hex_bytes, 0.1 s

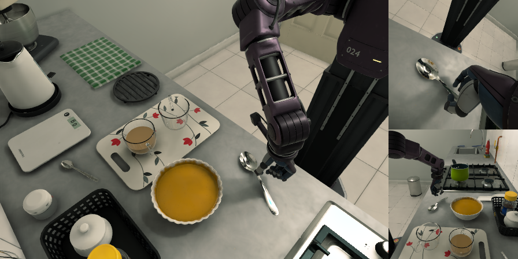R 158 577 330, -47 86 -19, 79 51 34, 9, tips 14 24 90, 15 55 91, 5 37 62, -8 34 56, -18 33 50. Camera 1539, -3 76 65, 100 4 0

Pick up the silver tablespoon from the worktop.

7E67FE7FD8408A37D6E3A800800800800800800800800800800800800800800800
